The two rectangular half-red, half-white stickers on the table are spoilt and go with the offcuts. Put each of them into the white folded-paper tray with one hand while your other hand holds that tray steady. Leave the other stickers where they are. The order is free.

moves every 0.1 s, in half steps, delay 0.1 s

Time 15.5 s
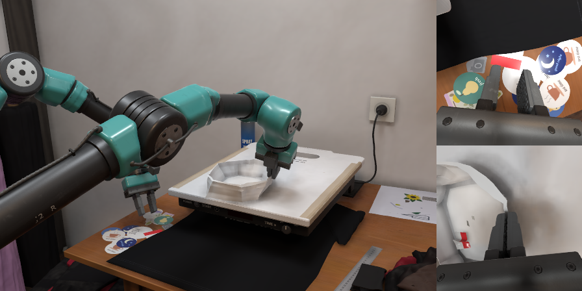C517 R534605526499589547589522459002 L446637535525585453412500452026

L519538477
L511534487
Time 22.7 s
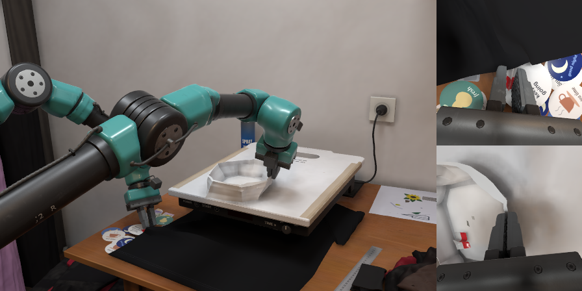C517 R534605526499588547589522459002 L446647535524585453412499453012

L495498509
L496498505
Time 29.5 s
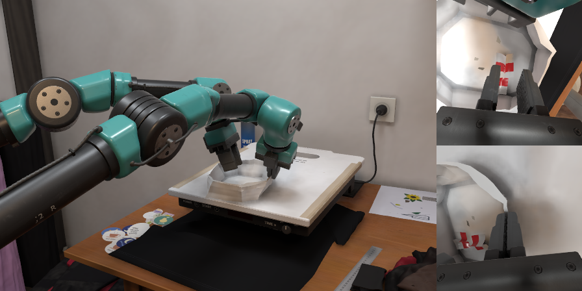C517 R534605526499588547589522459002 L507599521531594486461499408026

L450498509499500496500
L423494512498498495500
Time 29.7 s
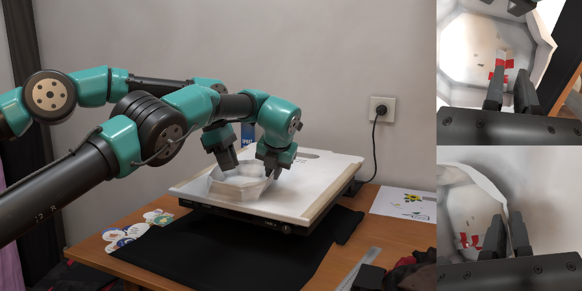C517 R534605526499589547589522459017 L504598522532594486461500408013

L405498514498498495500
R501492498 L397498514498500495500
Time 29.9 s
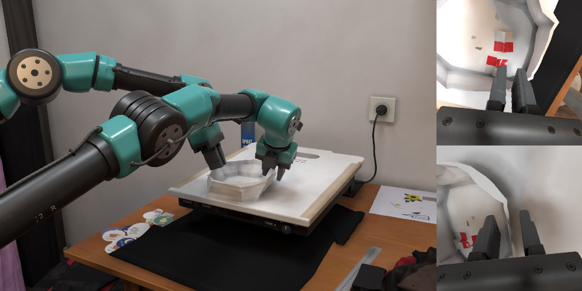C517 R534605526499588547589522459030 L495598523534593486461500408012

R501484496 L397500514496500494500
R503472492 L396508517496498494500
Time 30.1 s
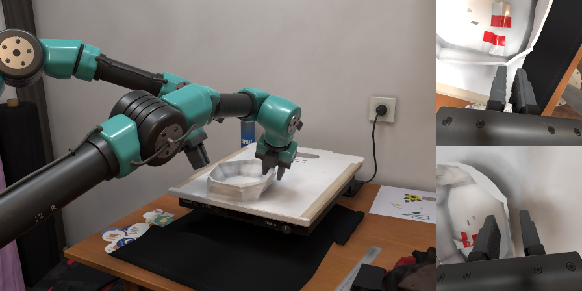C517 R534604526499588547589522459030 L483598525536592485461500408012

R504464489500500500540 L396520517498500495500
R504460482500500500540 L404536512498500495500
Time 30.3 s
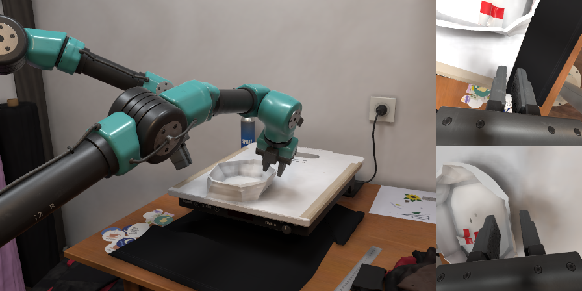C517 R535600525499588547589522459030 L472599527539591484462500407012

R501458479500500500540 L410552514496500494500
R497460473500500500540 L423566512496500494500
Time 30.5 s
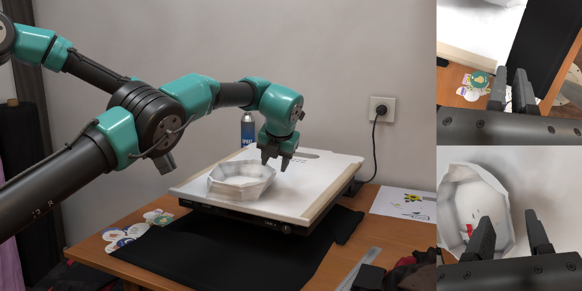C517 R535596523499588547589522459047 L461604528541589483462500407012

R494462470500500500540 L430578511498498495500
R491466465500500500533 L440586508498498495500
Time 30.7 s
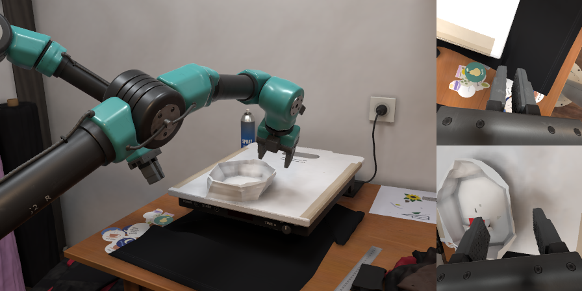C517 R534591520499588547589522459065 L453611530544588482462500407012

R490470464 L446592508498500495500
R490472464 L457586508498500495500
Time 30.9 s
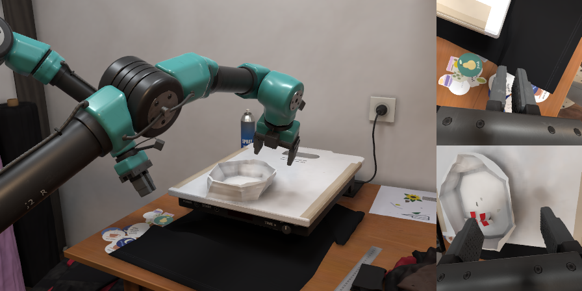C517 R533588516499588547589522459083 L447621531546587481463499407012

R489474466 L463574508498500495500
R492478474 L473554505
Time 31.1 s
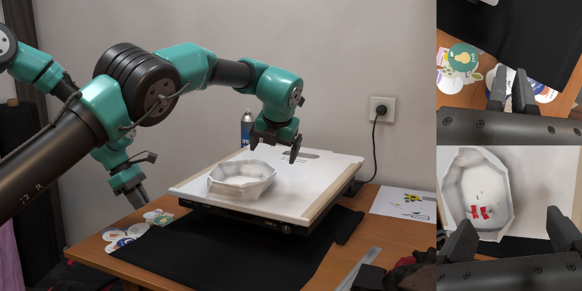C517 R532585512499588547589522459094 L442630532547586480463499407012

R494484481 L482536504499500497500
R496492488 L491518501
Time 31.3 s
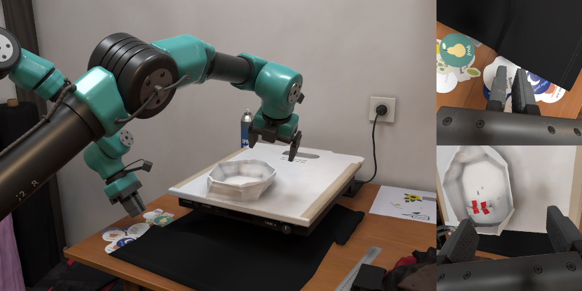C517 R532583510499588547589522459094 L439636532548585480463499407012

hold
L500500500
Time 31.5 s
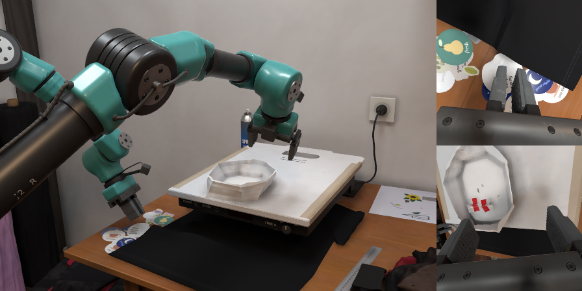C517 R531582509499588547589522459094 L438637532549585480463499407012

hold
hold
L509510499
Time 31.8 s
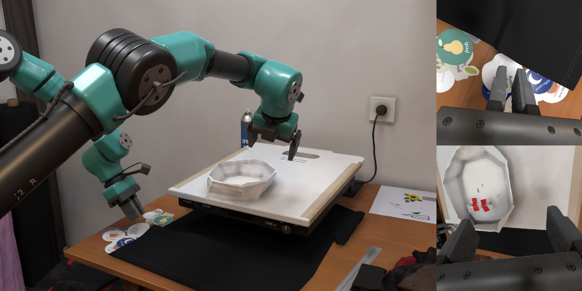C517 R531582509499588547589522459094 L438637532549585480463499407012

L518524496
L521536495
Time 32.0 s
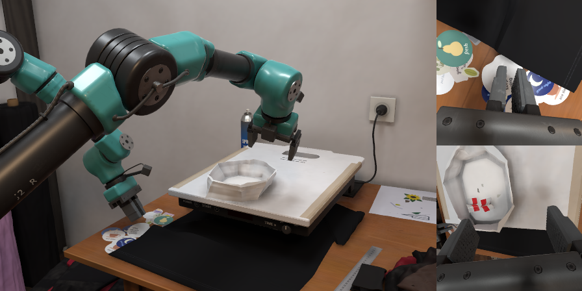C517 R531582509499588547589522459094 L440639532549585480463499407012

L519540494
L511532498
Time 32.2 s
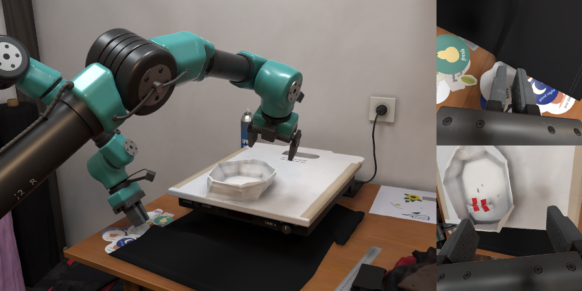C517 R531582509499588547589522459094 L442643531549585480463499407012

L504520499
hold
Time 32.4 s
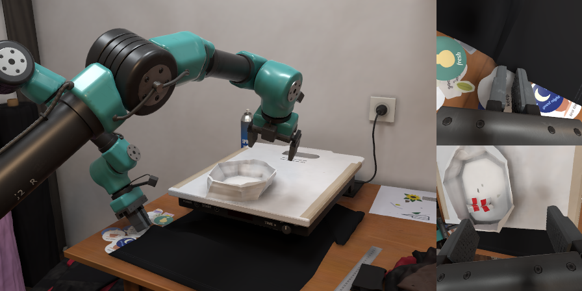C517 R531582509499588547589522459094 L443646531549585480463499407012

hold
L500500500
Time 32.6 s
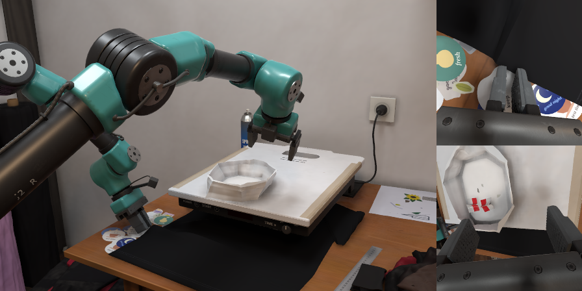C517 R531582509499588547589522459094 L443647531549585480463499407012

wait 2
L500502500
L500506500
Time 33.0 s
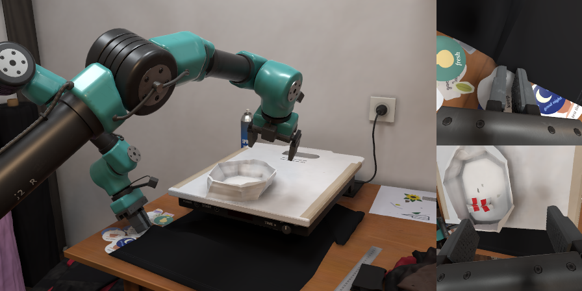C517 R531582509499588547589522459094 L443647531549585480463499407012

L500506500
L500508500
hold
L500506500
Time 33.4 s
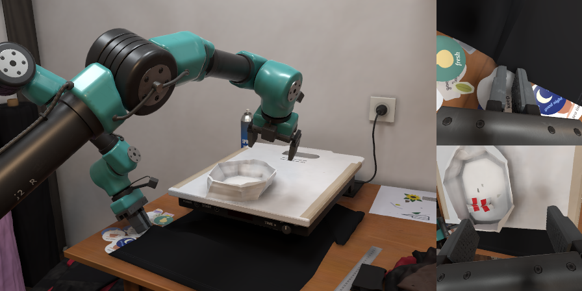C517 R531582509499588547589522459094 L443647531549585480463499407012

L499506497500508500500
L499506497500518500500
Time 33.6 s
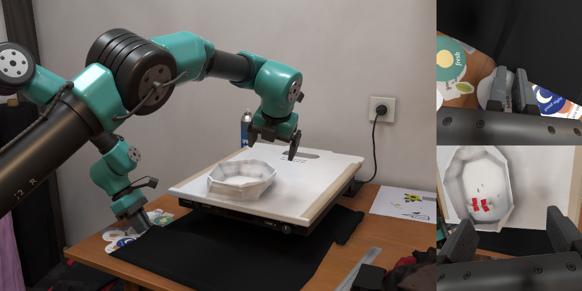C517 R531582509499588547589522459094 L443647531549585479462499407012

L499506497500526500500
L498506495500532500500
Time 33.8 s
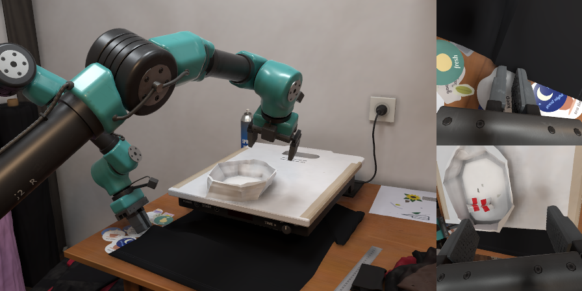C517 R531582509499588547589522459094 L443647531547585476455499411012

L498506495499536502500
L498506495499538502500
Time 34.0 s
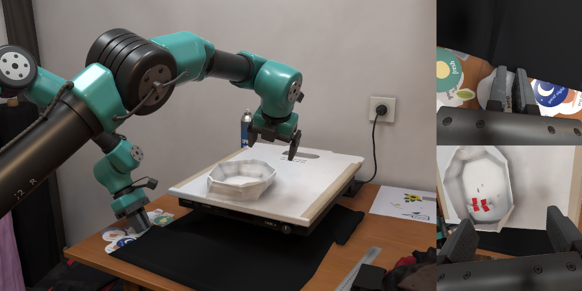C517 R531582509499588547589522459094 L443647531544585470444499417012

L498506495498538499500
L498506495498538499500
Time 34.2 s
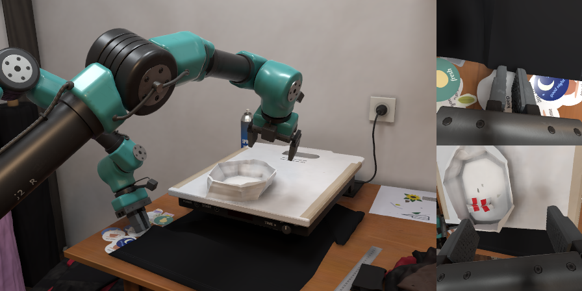C517 R531582509499588547589522459094 L442647530539585464433499426012

L498506495500536500500
L498506495500534500500
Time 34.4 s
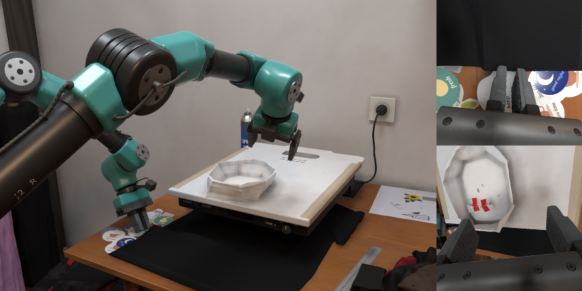C517 R531582509499588547589522459094 L442647530533585459423499436012

L498506495500528500500
L498506495500524500500
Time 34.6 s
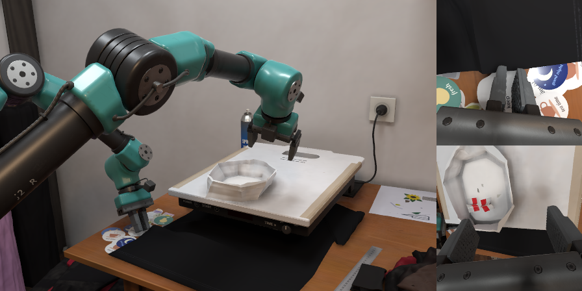C517 R531582509499588547589522459094 L442647530529585455416499445012

L499506496500514500500
hold
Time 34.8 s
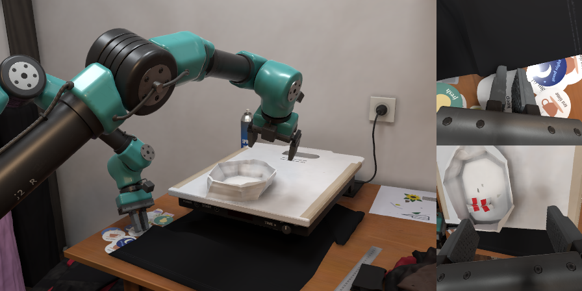C517 R531582509499588547589522459094 L441647530525585453413499451012

L501506498
hold
L500500500
L500494500
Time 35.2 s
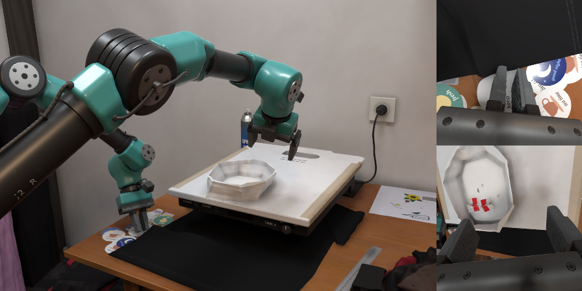C517 R531582509499588547589522459094 L441647530525585453412499452012

L501484498500500500540
L498466499500500500540
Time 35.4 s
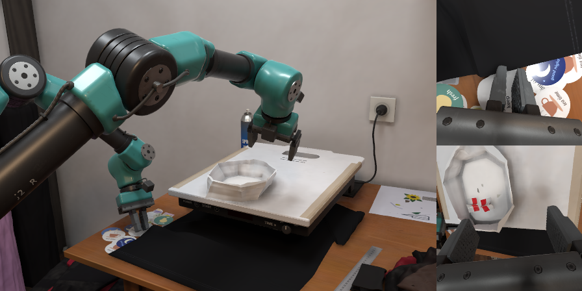C517 R531582509499588547589522459094 L441646529525585453412499452012

L495448502500502500540
L483434505500500500540
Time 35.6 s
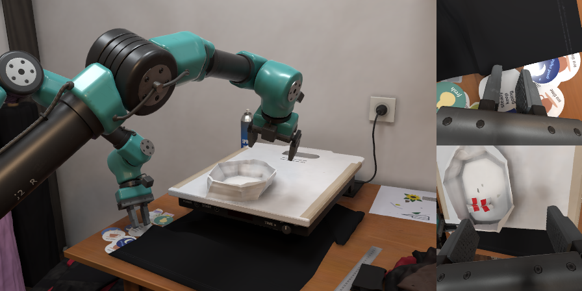C517 R531582509499588547589522459094 L441642529525585453412499452027

L471424509498500499540
R500500500 L461424513498500499540
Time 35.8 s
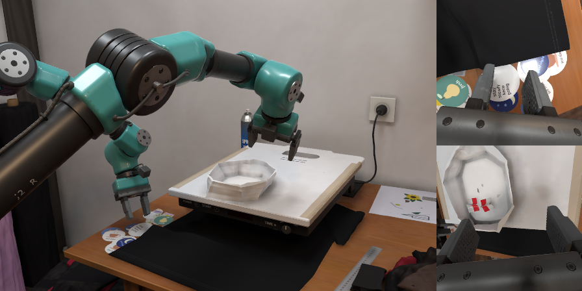C517 R531582509499588547589522459094 L439634530525585453412499452045

L455428513499500502540
L455434513500500500536
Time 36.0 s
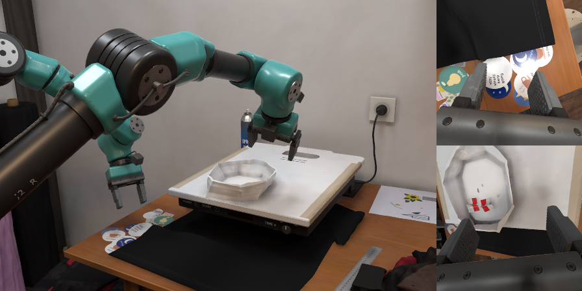C517 R531582509499588547589522459094 L434626532525585453412499452063

L459442513
L469456510
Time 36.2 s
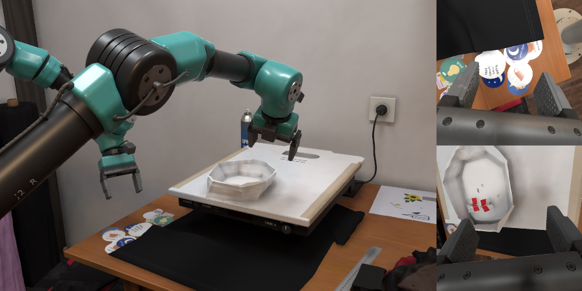C517 R531582509499588547589522459094 L429619533525585453412499452081

L481470506
L490482505
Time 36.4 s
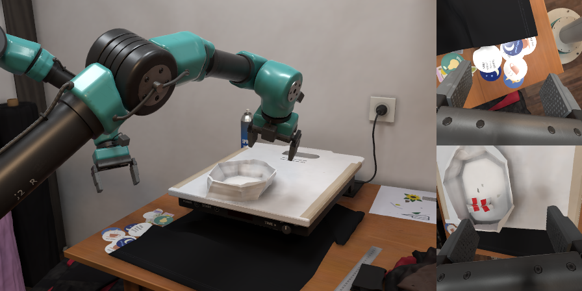C517 R531582509499588547589522459094 L426614534525584453412499452094

hold
hold
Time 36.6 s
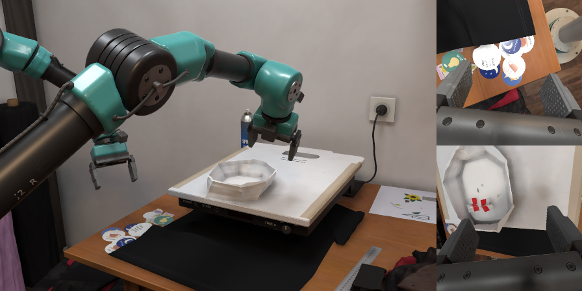C517 R531582509499588547589522459094 L425613535525585453412499452094

L501502498
hold
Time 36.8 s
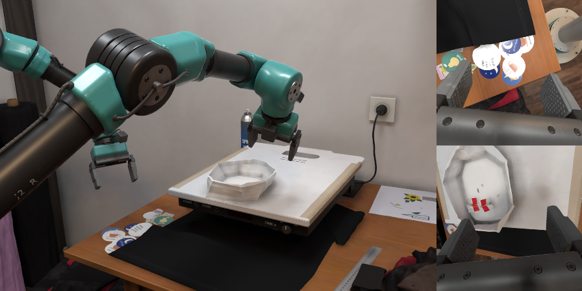C517 R531582509499588547589522459094 L425613535525584453412499452094

L500500500
hold
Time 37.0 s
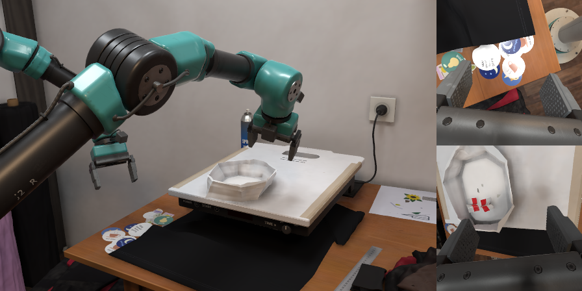C517 R531582509499588547589522459094 L425613534525584453412499452094

hold
hold
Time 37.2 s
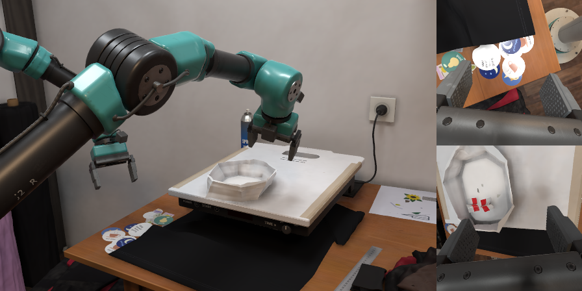C517 R531582509499588547589522459094 L425613534525584453412499452094

hold
hold
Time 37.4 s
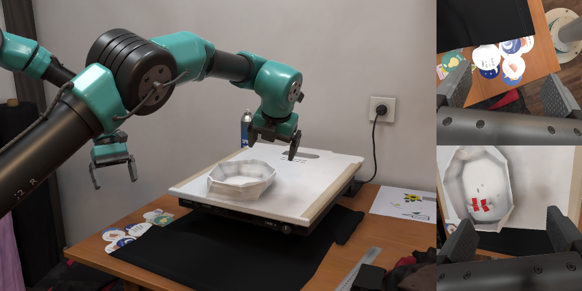C517 R531582509499588547589522459094 L425613534525584453412499452094

done
